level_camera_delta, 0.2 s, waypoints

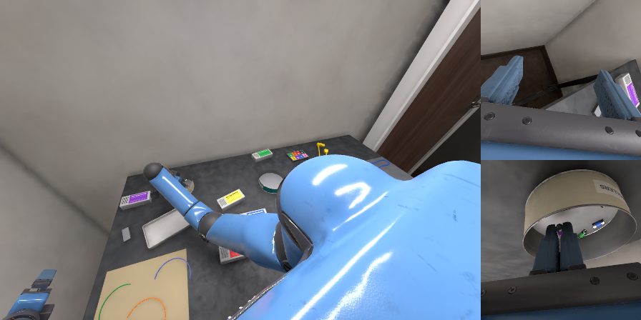R -303 652 538, 16 89 42, -93 -1 37, 8. L -557 564 84, -64 58 50, 26 -45 85, 94. Base. Head -46 41. Camera 694, 0 66 75, 100 0 0

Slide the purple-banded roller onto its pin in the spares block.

R514462518487508511492 L500500500 B500500500 E500500
